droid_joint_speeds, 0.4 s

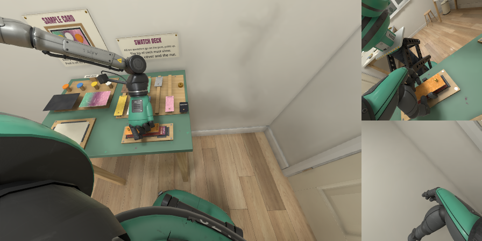R joints 52 40 -12 141 26 -73 118, 502 -129 1256, 63 78 -4, 78 -62 11, 96, tips 15 -12 123, 21 106 124, 4 106 125, -13 107 122, -28 104 102. L joints -37 121 21 117 -49 75 53, 308 280 833, -1 3 -100, 91 42 1, 19, tips 17 -23 107, 17 -69 108, 6 -45 64, -10 -42 57, -21 -41 52. Torso joints 209. Base. Head 23 47. Camera 144 31 1245, 50 26 -82, 38 -92 -6

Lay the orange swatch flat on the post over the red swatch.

[0.00, 0.00, 0.00, 0.00, 0.00, 0.00, 0.00, 0.00, 0.000, 0.000, 0.000, 0.000, 0.000, 0.000, 0.000, 0.000, 0.000, 0.000, 0.000, 0.000, 0.000, 0.000, 0.000, -0.10, 0.03, 0.01, -0.03, -0.01, -0.08, -0.03, 0.96, 0.000, 0.000, 0.000, 0.000, 0.000, 0.000, 0.000, 0.000, 0.000, 0.000, 0.000, 0.000, 0.000, 0.000, 0.000, 0.000, 0.000, 0.000, 0.000, 0.00, 0.00]
